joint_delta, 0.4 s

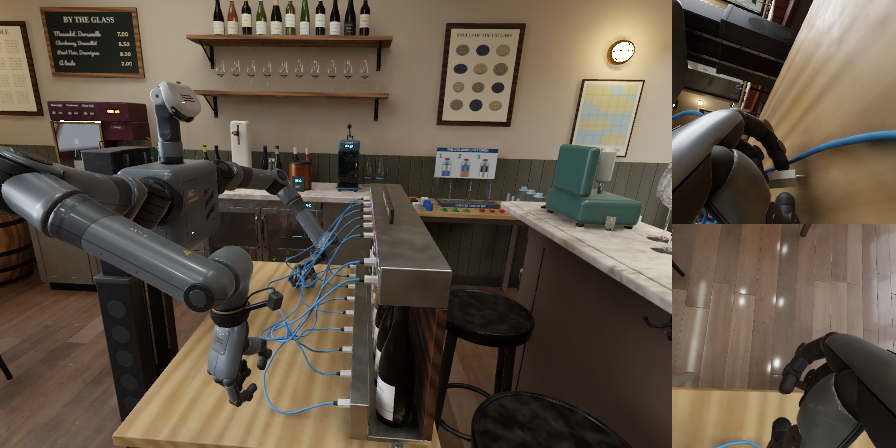R joints 60 116 -85 104 -74 63 -60, 425 -462 179, 34 49 -80, -41 -69 -60, 12, tips 17 26 108, 26 66 109, 6 44 75, -13 40 66. L joints 53 71 -98 82 -30 74 2, 393 225 16, 6 -57 -82, 90 39 -20, 10, tips 17 -28 108, 26 -65 109, 6 -44 75, -13 -40 67. Torso joints 666. Base. Camera 601 -997 636, -7 96 -28, 100 8 2

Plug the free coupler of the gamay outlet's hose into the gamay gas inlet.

R500500500500500500500499t500500500i500500499m500500499r500500499 L489496505495512505481499t500500500i500500500m500500501r500500500 B500500500
